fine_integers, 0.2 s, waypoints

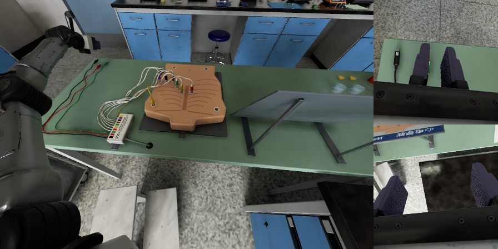R 584 -397 399, 37 21 -91, 50 -87 0, 94. L 561 853 117, 78 37 -51, 41 -91 -3, 20. Camera 220 39 428, 47 31 -83, 55 -84 0
58433,-39717,39918,-28586,-7684,-6355,9400,56122,85323,11670,-24959,-5171,-14068,2005

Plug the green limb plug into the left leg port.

58425,-39759,39926,-28585,-7680,-6357,9400,56175,86167,7018,-24800,-5695,-14182,2005
